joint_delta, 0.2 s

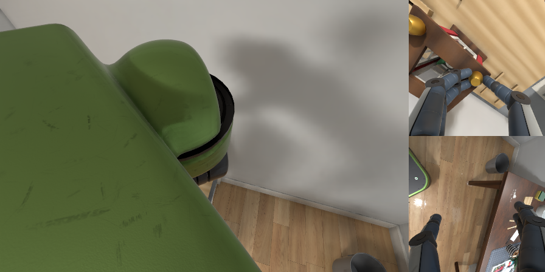R joints 21 -21 111 0 -105 -1, 340 -316 111, 40 -15 -90, 85 -31 43, 126, tips 0 -75 146, 12 74 147, -12 74 147. L joints 89 36 57 -37 -90 -95, 33 822 212, 5 0 -100, -100 9 -5, 18, tips 0 18 145, 12 -17 147, -12 -17 146. Torso joints 842. Base. Head 68 55. Camera 59 71 998, 22 53 -82, 93 -38 0

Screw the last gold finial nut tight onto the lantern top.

R500499500500501500500i500500500m500500500 L518432614606697111484t500494498i500507498m500506498 B500500500
